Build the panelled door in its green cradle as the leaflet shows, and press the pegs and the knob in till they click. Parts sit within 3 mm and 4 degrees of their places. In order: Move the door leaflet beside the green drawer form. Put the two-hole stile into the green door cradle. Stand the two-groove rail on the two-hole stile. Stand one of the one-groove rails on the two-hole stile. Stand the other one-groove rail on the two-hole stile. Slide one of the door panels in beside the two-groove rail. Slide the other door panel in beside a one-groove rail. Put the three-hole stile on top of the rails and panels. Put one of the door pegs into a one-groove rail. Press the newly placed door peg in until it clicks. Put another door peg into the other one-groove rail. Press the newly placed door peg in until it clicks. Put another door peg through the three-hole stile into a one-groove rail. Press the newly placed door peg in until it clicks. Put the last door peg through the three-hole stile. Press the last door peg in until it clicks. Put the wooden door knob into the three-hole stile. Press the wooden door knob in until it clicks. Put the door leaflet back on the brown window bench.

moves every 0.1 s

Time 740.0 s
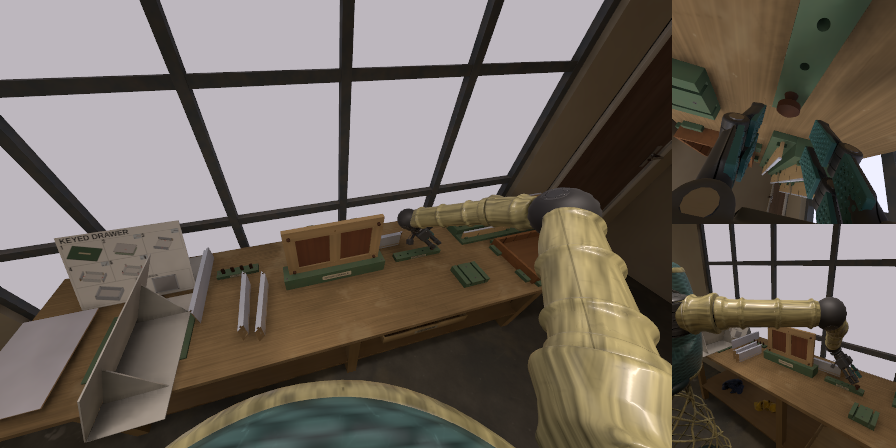C541 R618692440568571518475500597041e628578346 E495541

R520522504
R510510503
R503502501
R499499500
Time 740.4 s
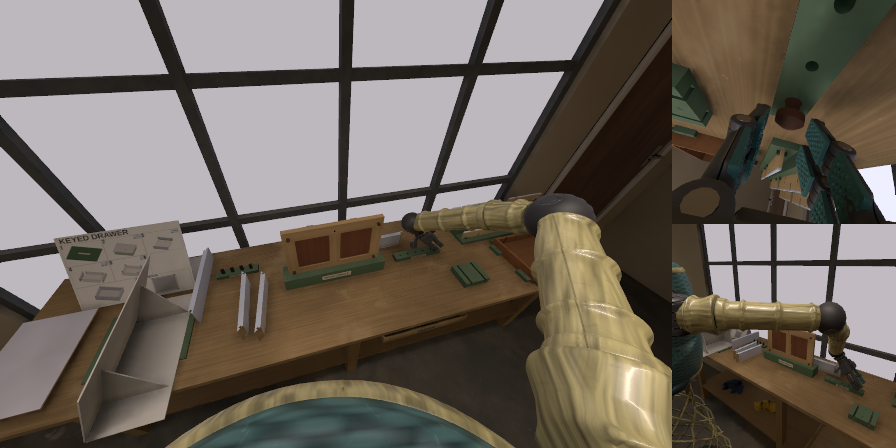C541 R622696441568571518475499597040e627582346 E495541

hold
R500500500500500500460
hold
hold
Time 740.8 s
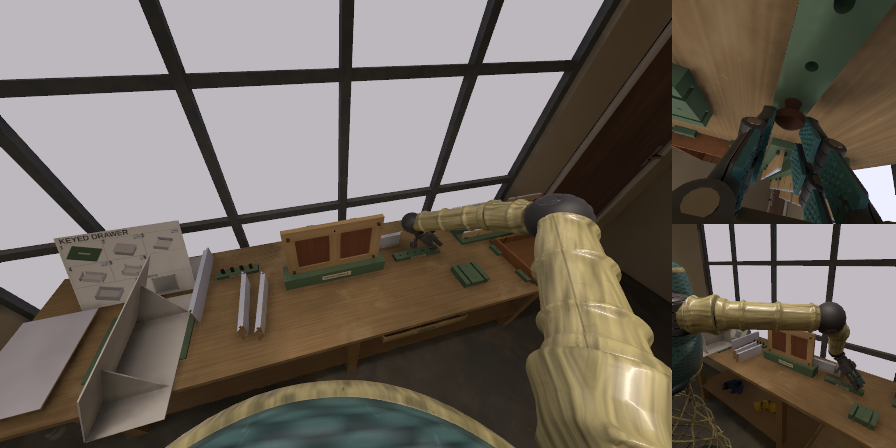C541 R622696441568571518475500597027e627582346 E495541

hold
hold
hold
R499495500
R499490499
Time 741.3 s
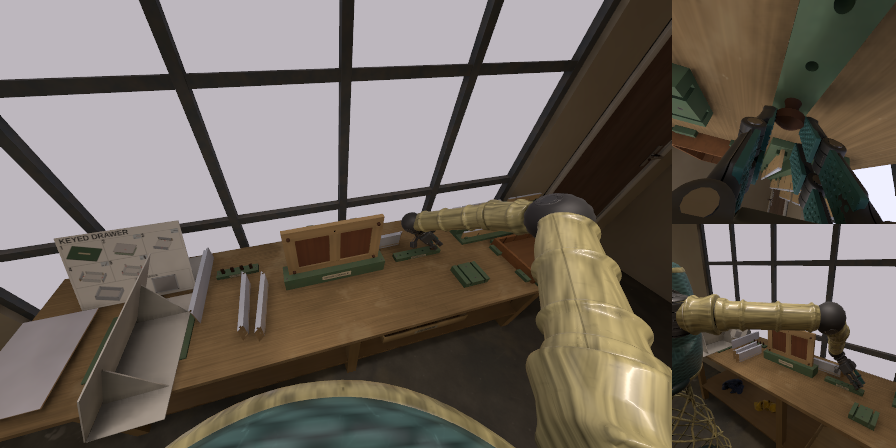C541 R622696441568571518475499597027e627582346 E495541

R499485499
R499482498
R495479494502502503500
R489476487504506507500
